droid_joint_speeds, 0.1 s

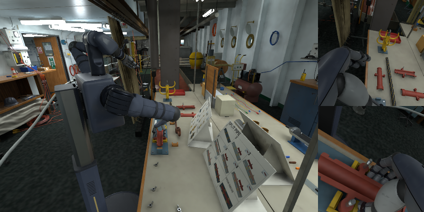R joints 65 1 -96 53 110 -80 -97, 437 43 44, -7 -12 -99, -83 56 -1, 47, tips 15 14 125, 21 76 126, 4 76 126, -13 77 122, -28 91 109. L joints 17 133 28 141 -89 78 -27, 403 286 571, 72 -20 -66, -28 -96 -1, 96, tips 15 12 123, 21 -106 124, 4 -106 125, -13 -107 122, -28 -104 102. Torso joints 789. Base. Camera -118 -835 708, 50 78 -37, 84 -55 -3

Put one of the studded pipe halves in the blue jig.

[0.00, 0.00, 0.00, 0.01, 0.00, 0.00, 0.01, 0.33, 0.001, -0.046, 0.000, 0.000, 0.039, 0.000, -0.001, 0.038, 0.000, 0.000, 0.037, 0.000, 0.000, 0.035, -0.017, -0.01, 0.00, 0.00, 0.00, -0.01, 0.00, 0.00, 0.00, 0.000, 0.000, 0.000, 0.000, 0.000, 0.000, 0.000, 0.000, 0.000, 0.000, 0.000, 0.000, 0.000, 0.000, 0.000, 0.000, 0.000, 0.000, 0.00]
